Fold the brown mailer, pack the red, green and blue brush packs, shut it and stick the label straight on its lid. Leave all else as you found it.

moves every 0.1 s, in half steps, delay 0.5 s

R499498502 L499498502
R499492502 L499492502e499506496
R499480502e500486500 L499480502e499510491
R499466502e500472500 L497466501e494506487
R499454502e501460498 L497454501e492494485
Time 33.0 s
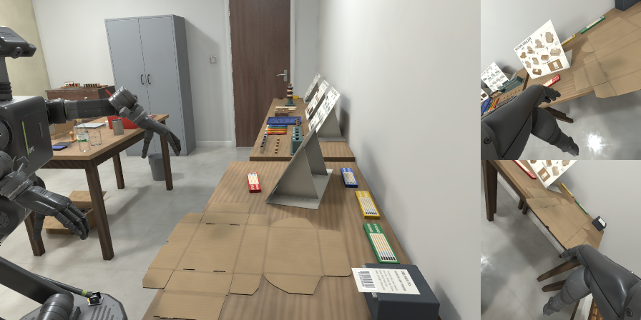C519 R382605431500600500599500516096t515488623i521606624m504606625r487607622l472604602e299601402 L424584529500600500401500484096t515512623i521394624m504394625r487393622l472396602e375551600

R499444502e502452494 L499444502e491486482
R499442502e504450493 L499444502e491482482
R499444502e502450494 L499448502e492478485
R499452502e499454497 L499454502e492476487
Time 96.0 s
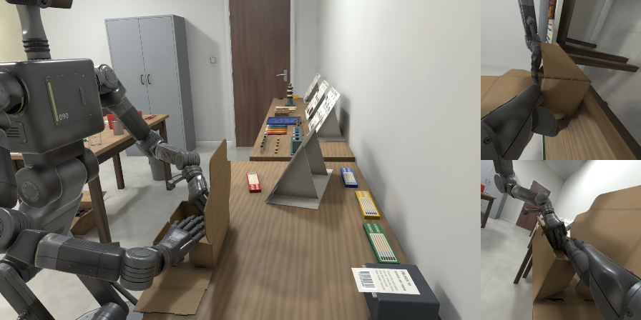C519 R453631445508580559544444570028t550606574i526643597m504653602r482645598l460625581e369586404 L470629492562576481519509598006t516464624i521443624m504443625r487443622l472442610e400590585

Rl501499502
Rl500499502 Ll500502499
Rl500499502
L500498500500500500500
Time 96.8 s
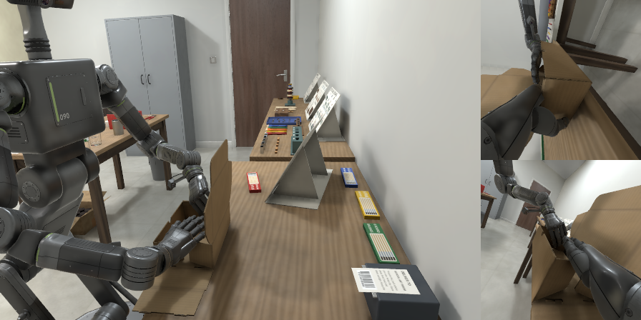C519 R453631445508580559544444570028t549606574i526643597m504653602r482645598l461623585e369586404 L470629492561577481519509598006t516463624i521443624m504442625r487442622l472441609e400590585

Rl499500500 L499506502497502497500t500494498i500501499m500502499r500501500l500501500
Rl500501499 L497522503496504492500t500499500i500501500m500501500r500501500l500500499
L496530507497504491500t500501500i500499500m500499500r500499500l500499500
Rl500501499 Lt500501499i500498500m500497500r500498500l500498500
Lt500500499i500497500m500497500r500497500l500497500
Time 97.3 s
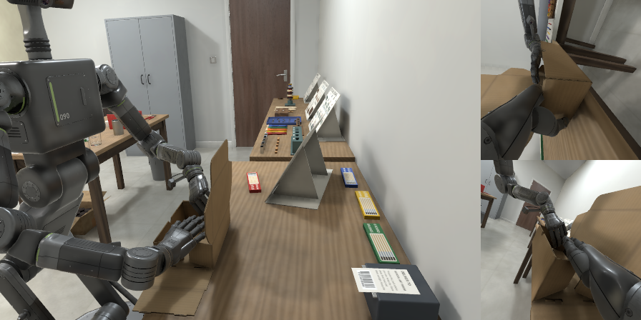C519 R454631445508580559544444570028t549606574i526643597m504653602r482645598l460621587e369586404 L470629492560578482518508598006t516463624i521443624m504442625r487442622l472441610e401590585

Rl499501499 L498530508i500499500l500498500
Rl499501499 Li500501500
hold
hold
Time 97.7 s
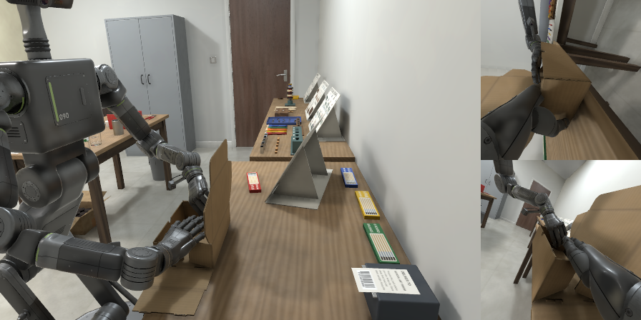C519 R453631445508580559543444570028t549606574i526643597m504653602r482645598l460622587e369586404 L470629492562575479520510597008t516466625i521443624m504443625r487442622l472441609e400590586

L498528508
Lt501498500
hold
Rl500499500
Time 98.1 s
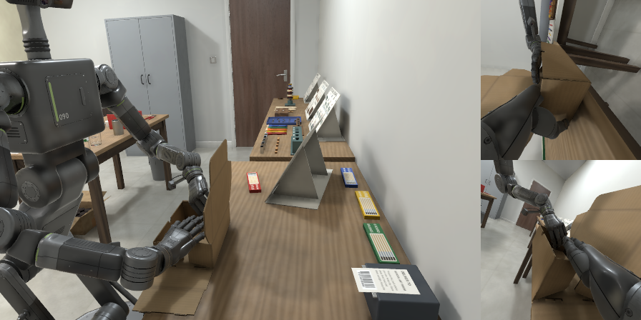C519 R453631445508580559543444570028t549606574i526643597m504653602r482645598l460624585e369586404 L470629492561576479520511598011t515467624i521441624m504440625r487439622l472438609e401590586

hold
Rl500500498
Rl501499499 Lt501497500
Rl500501498
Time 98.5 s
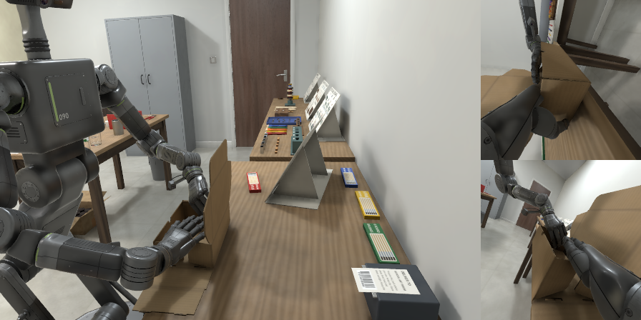C519 R453631445508580559543444570028t549606574i526643597m504653602r482645598l460624584e369586404 L470629492561576479520511597011t515467624i521442624m504440625r487439622l472438610e401590586

Rl500500501 Lt500499500i500501501m500505500r501506500l500506500
Rl500500501 Lt500500499
Li500502501m500505500r500506500l500506500
Rl500499501 Li500504500m500505500r500506499
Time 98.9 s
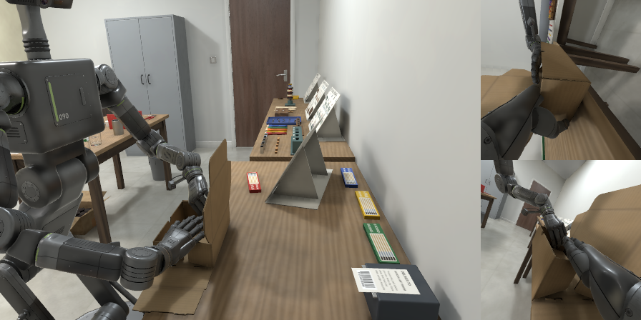C519 R453631445508580559544444570028t549606574i526643597m504653602r482645598l460623584e369586404 L470629492561576479520511597011t515467624i521442624m504440625r487439622l472438610e400590586

Rl500501500 L499528508502502494500i500504500m500505500r500501499l501501499
Rl500501500 Lt500500501i500505500m500500499
Rl500500501 L499526508t500498500i500501500m500501499r500502499l501502499
Rl500498502 Lt500494499i500502499m500503499r500501500l500501500
